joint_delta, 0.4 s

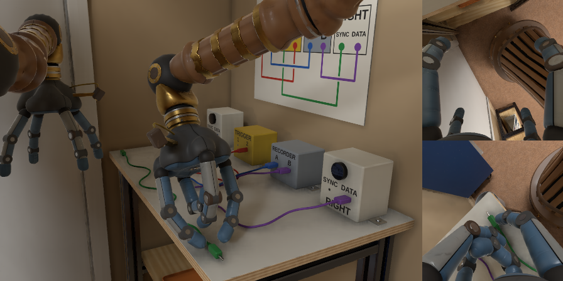R joints 30 68 -129 113 67 -99 25, 369 -199 829, -18 -54 -82, 25 78 -57, 0, tips 0 19 148, 20 1 179, 0 -24 109, -20 0 179. L joints 89 -45 -45 137 -29 -109 36, 313 247 861, -7 -15 -99, 11 -98 14, 195, tips 0 110 179, 110 0 179, 0 -110 179, -110 0 179. Torso joints 463. Base. Camera 1 -575 1127, 68 69 -26, 71 -70 0

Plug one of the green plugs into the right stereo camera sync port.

R504494488489488511493500t500504498i499500500m500499504r499501500 B500500500
